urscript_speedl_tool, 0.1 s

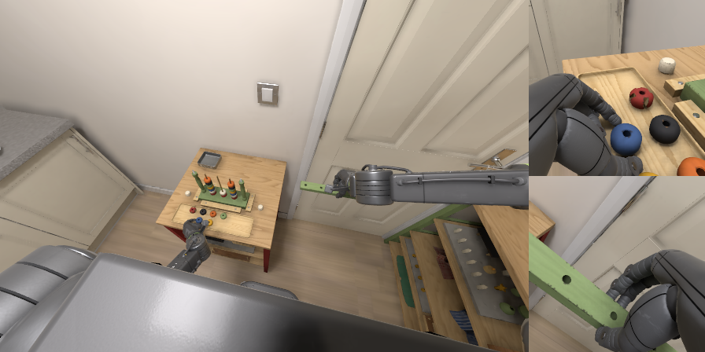R 234 484 292, 0 100 0, 22 0 97, 23, tips 12 21 104, 20 57 105, 5 58 105, -8 36 47, -18 35 43. L -295 762 299, 14 73 67, 98 0 -21, 22, tips 13 -15 104, 12 -63 106, 6 -36 62, -8 -34 56, -18 -32 50. Base. Head 12 54. Camera 1581, 0 81 59, 100 0 0

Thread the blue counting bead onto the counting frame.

speedl(in_tool([0.000, 0.000, 0.000, 0.00, 0.00, 0.00]), a=5) # right
rq_move(228) # right
set_thumb([0.000, 0.000, 0.000]) # right
set_index([0.000, 0.000, 0.000]) # right
set_middle([0.000, 0.000, 0.000]) # right
set_ring([0.000, 0.000, 0.000]) # right
set_little([0.000, 0.000, 0.000]) # right
speedl(in_tool([0.000, 0.000, 0.000, 0.00, 0.00, 0.00]), a=5) # left
rq_move(185) # left
set_thumb([0.000, 0.000, 0.000]) # left
set_index([0.000, 0.000, 0.000]) # left
set_middle([0.000, 0.000, 0.000]) # left
set_ring([0.000, 0.000, 0.000]) # left
set_little([0.000, 0.000, 0.000]) # left
set_base([0.000, 0.000, 0.00])
set_head([0.00, 0.00])
